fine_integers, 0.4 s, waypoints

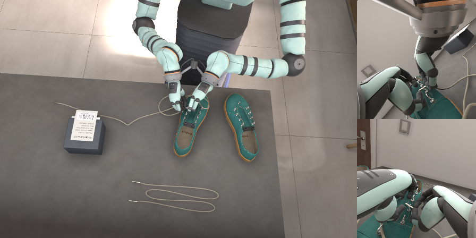R 576 4 67, 15 53 -84, 99 -4 15, 0, tips 15 33 91, 16 44 92, 6 37 56. L 577 27 76, 53 -15 -83, -83 13 -55, 6, tips 15 -26 91, 15 -53 92, 6 -37 62. Base. Camera 1020 49 1014, -39 -5 -92, -28 96 6
57560,405,6741,-19611,-19570,-7208,0,1470,3269,9058,1627,4421,9236,556,3696,5634,57690,2694,7599,-17570,20930,-6793,645,1453,-2590,9079,1486,-5325,9215,567,-3665,6166,0,0,0

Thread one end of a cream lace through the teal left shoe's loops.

57449,789,6941,-19663,-19576,-7164,0,1530,3554,8950,1707,3988,8926,557,3696,5645,57882,2749,7399,-17576,20928,-6771,743,1458,-2597,9079,1487,-5325,9210,568,-3664,6146,3,59,-5
